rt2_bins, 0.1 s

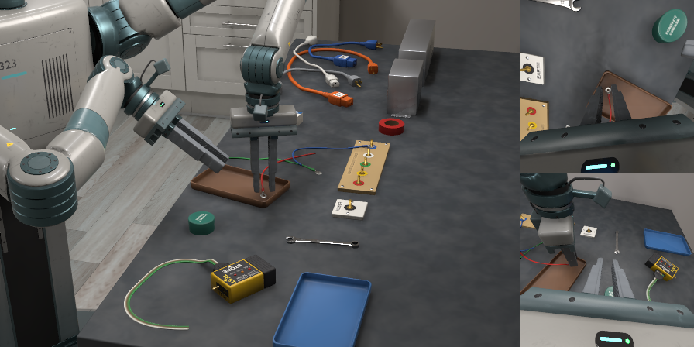R 460 190 133, 65 46 -60, 58 -82 0, 20. L 450 314 36, 0 0 -100, -60 -80 0, 20. Camera 1641 -739 855, -67 59 -45, 67 75 -2

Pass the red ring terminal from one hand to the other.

0 128 128 128 128 128 128 215 128 128 128 128 127 139 216
